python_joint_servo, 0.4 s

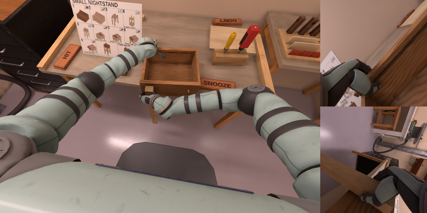R joints 69 15 -97 89 7 -51 32, 449 133 774, 81 5 -58, -14 98 -11, 33, tips 19 13 104, 16 59 105, 5 58 104. L joints 59 23 -44 55 25 -55 69, 709 148 818, 26 2 -97, -96 -6 -26, 13, tips 12 -29 103, 18 -55 107, 4 -54 108. Torso joints 248. Base. Head 9 58. Camera 123 12 1351, 41 8 -91, 16 -99 -2
right.servo_j([1.205, 0.260, -1.691, 1.549, 0.121, -0.886, 0.552])
right.gripper.move(0.033)
right.move_thumb(0.019, 0.013, 0.104)
right.move_index(0.016, 0.059, 0.105)
right.move_middle(0.005, 0.058, 0.104)
left.servo_j([1.026, 0.393, -0.776, 0.956, 0.429, -0.953, 1.210])
left.gripper.move(0.013)
left.move_thumb(0.012, -0.029, 0.103)
left.move_index(0.018, -0.055, 0.107)
left.move_middle(0.004, -0.054, 0.108)
torso.move(0.248)
base.move(0.000, 0.000, 0.000)
head.move(0.158, 1.014)

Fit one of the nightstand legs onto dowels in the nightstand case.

right.servo_j([1.208, 0.260, -1.688, 1.523, 0.109, -0.863, 0.551])
right.gripper.move(0.019)
right.move_thumb(0.019, 0.014, 0.104)
right.move_index(0.016, 0.058, 0.105)
right.move_middle(0.005, 0.057, 0.104)
left.servo_j([1.015, 0.399, -0.774, 0.984, 0.432, -0.974, 1.217])
left.gripper.move(0.001)
left.move_thumb(0.018, -0.063, 0.083)
left.move_index(0.016, -0.021, 0.089)
left.move_middle(0.004, -0.032, 0.097)
head.move(0.160, 1.011)
